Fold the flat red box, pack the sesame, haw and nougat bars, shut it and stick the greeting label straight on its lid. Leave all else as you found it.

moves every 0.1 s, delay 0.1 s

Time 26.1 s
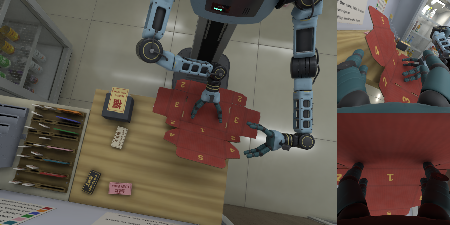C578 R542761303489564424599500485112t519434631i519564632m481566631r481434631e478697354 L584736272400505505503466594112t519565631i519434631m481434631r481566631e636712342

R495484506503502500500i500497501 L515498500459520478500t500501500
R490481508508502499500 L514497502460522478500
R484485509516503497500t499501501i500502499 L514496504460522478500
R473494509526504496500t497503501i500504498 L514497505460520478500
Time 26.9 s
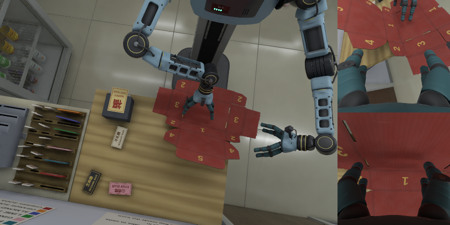C578 R530758307489589455598501479112t519434631i519565631m481566631r481434631e466689356 L595737272423563512546541579112t519566631i519434631m481434631r481566631e645705342

R465506507535504492500 L504517482471529473500
R475510505525503494500 L502520477474531472500
R485515503515502497500 L501522476475532471500
R493519503 L502522477475532470500
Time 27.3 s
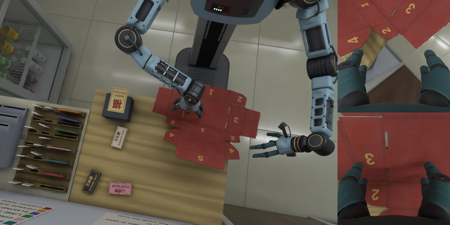C578 R518760310497600495597502475112t518434631i519566631m481566631r481434631e461687359 L597743266449586505579545541112t519566631i519434631m481434631r481566631e643701338

R498519502 L499522479476530471500
R500513502500500500500 L488522486483524473500
L476522494490517477500
L469521503497509481500
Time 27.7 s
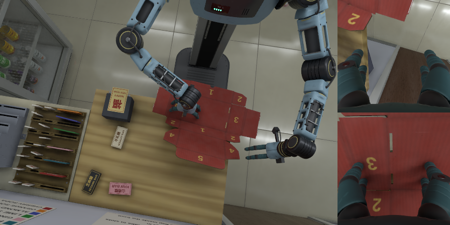C578 R516765311498600500597502474112t518434631i519567631m481567631r481434631e462690359 L598751259481598492598519499112t519566631i519434631m481434631r481566631e637698334

L472517511502504486500
Ri500499501 L484512522506501492500e489502498
Rm500499501 L496507532508499496500e508505504
Rm500498501 L505504540507495499500
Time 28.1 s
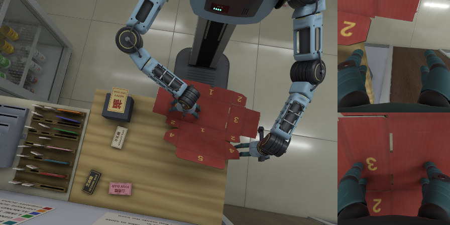C578 R516765311499600500597501474112t518434631i519567631m481567631r481434631e461690359 L589757261499600493600501490112t519566631i519434631m481434631r481566631e627699332

Ri500498501 L507502544505491500500
L502499546503487500500
Rr500500501 L496494544502483500500
L488492543502477500500
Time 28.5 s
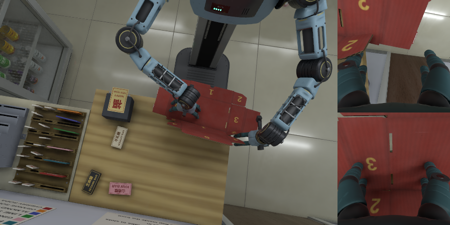C578 R517765311499600500597501474112t518433631i519566631m481566631r481434631e461690360 L590758275500600499600500499112t519566631i519434631m481434631r481566631e637703337

L481492541501471500500
Rt500501500 L474495538501466500500
L468498534501463501500
Rt501502500r500501500 L463502527501462501500
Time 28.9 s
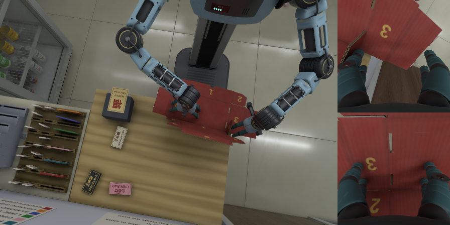C578 R517765311499600500597501474112t518433631i519566631m481566631r481433631e461690359 L584755291500600499593500536112t519566631i519435631m481434631r481566631e640708342

L463505521501464501500
L473505513501475500500i500498499
Rt500501501r500501500 L486503506500487500500
Li500497499
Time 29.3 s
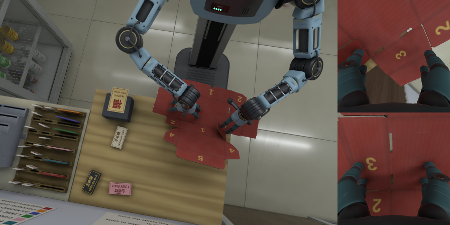C578 R516765311499600500597501474112t519434630i519566631m481566631r481434631e461690359 L573757298500600500574500567112t519566631i519435631m481434631r481566631e634712342

Rm500498501r500501500
Ri500498500
hold
hold
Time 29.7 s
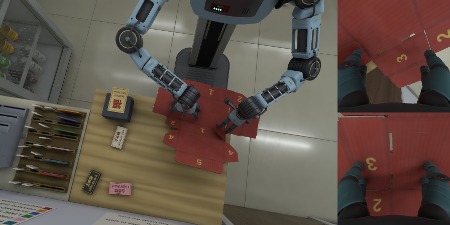C578 R516765311499600500597501474112t519434631i519566631m481566631r481434631e461690359 L572757298500600500572500569112t519566631i519433631m481434631r481566631e633713342

Ri500498501 L501500500
L502500500
Rt499501501
Rm500497501 Li500500501
Li500501500
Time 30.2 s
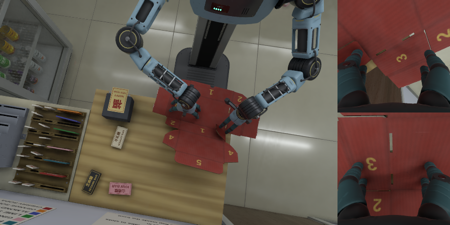C578 R516765311499600500597501474112t519434631i519566631m481567631r481434631e461690359 L573757298500600500572500569112t519566631i519433631m481434631r481566631e634713343

Rt500502500i500497501
hold
L509497494500509500500
Rr500502501 L523493485500522500500
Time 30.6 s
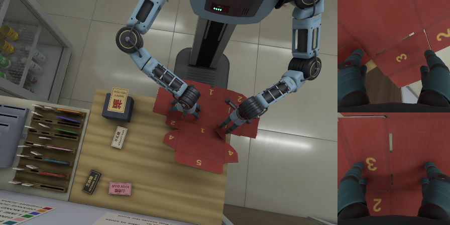C578 R517765311499600500596501474112t518434631i519566631m481566631r481434631e462690359 L573757298500600500572500569112t519566631i519434631m481434631r481566631e634713343

Ri500497502 L535490479500534500500
L541489478499540500500
L540492488497542499500
L537496502493541499500
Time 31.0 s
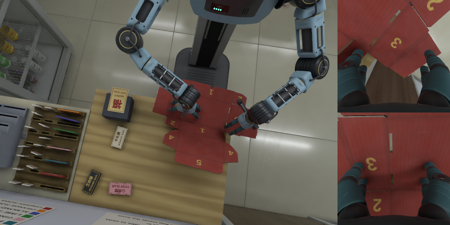C578 R517765311499600500597501474112t518434631i519566631m481566631r481434631e461690359 L582754292500600500591501542112t519566631i519434631m481434631r481566631e640708342

L532502518490540499500
Rm500497502 L529506529487538499500
Rt500501501 L519509539485532500500
Rr500502501 L507511548484522501500
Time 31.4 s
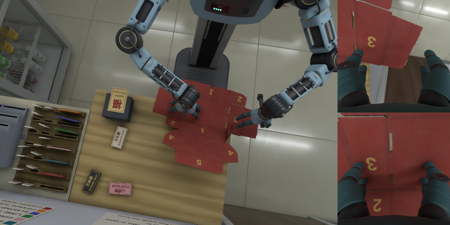C578 R517765311499600500597501474112t519434631i519566631m481566631r481434631e461690359 L594754295498599489600501495112t519566631i519434631m481434631r481566631e655704348

L493512557483513502500
Ri500497501m500497501 L483512563481505504500
Rt500502501 L477512566481502505500
L475512567480500506500
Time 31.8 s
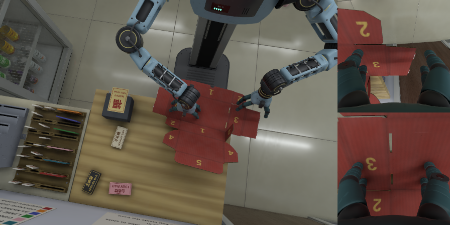C578 R517765311500600500597500474112t519434631i519566631m481566632r481434631e461690359 L593758315492594466597499474112t519566631i519434631m481434631r481566631e669703363

L476514563480500506500
L479516557479500507500
L486524546476500507500e497520531
Rm500497501 L494535534473500508500
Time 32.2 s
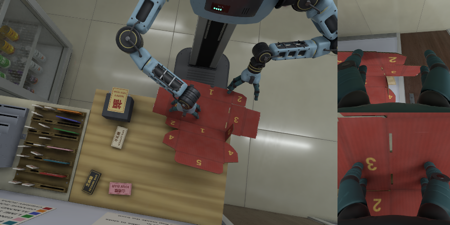C578 R517765311499600500597501474112t519434631i519566631m481566631r481434631e462690359 L586763334487584447597499474112t519566631i519434631m481434631r481566631e669708371

L498536520475501507500
L498527506482501505500
Rt500502500 L496513489490501502500
L494504475
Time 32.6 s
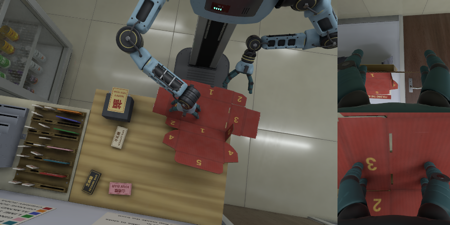C578 R517765311499600500596501474112t519434631i519566631m481566631r481434631e462690359 L584773343480565426597500474112t519566631i519434631m481434631r481566631e667714380

Rm500497501r500503501 L494492474
L496478481501500500500
L497467487506500499500
L497463485511499497500
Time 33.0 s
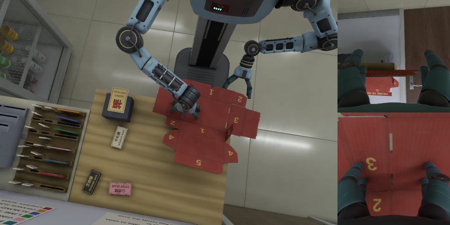C578 R517765311499600500596501473112t519434631i519566631m481566631r481434631e462690359 L582770336479563425596500474112t519566631i519434631m481434631r481566631e667713378

L494464479518499495500
R499507502 L492468474523499494500
L491473469527499493500
Rr500502501 L490479465530499492500
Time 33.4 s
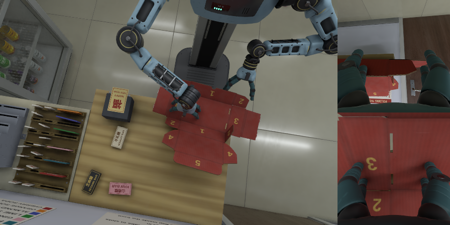C578 R517765311499600500596501473112t519434631i519567631m481566631r481434631e462690359 L581761330483576437597500474112t519566631i519434631m481434631r481566631e666712371

L489486462533499491500
Rt500501501i500495502 L488494460535499491500
L489498468529499493500
L493499480m500502501
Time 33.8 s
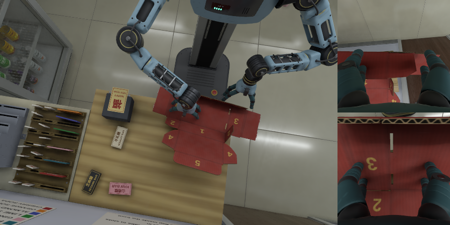C578 R517765311499600500596501472112t519434631i519567631m481567631r481434631e462690359 L578756319492595469596499473112t519566631i519434631m481432630r481566631e655713357

Rm500496502 Lm500502501
L499499498501499500500m500502501
hold
Ri500494502
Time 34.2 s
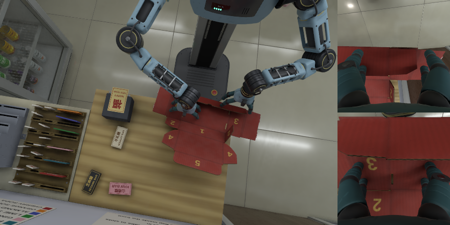C578 R517765311499600500596501473112t519434631i519567631m481567631r481434631e462690359 L577756315495598483596500473112t519566631i519434631m481433631r481566631e649713352

Rt499500500 L504497507502500499500m500502501
Rm500495501 L510493518505501498500m500502501
L518494529507501498500
Rr500502500 L523500535507501497500m500503501
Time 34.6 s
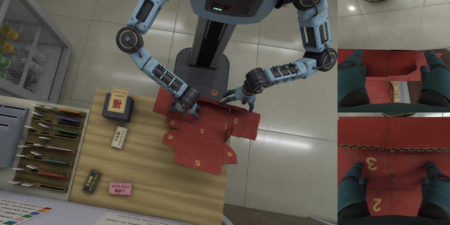C578 R517765311499600500596501473112t519434631i519567631m481566631r481434631e462690359 L578755318496599486596500472112t519566631i519434631m481433631r481566631e650713352

Rm500495502 L527505530506501497500
Ri500494502 L528507520506503498500m500503501
L537506507505506498500m500501500
L549505496506510498500m500499499
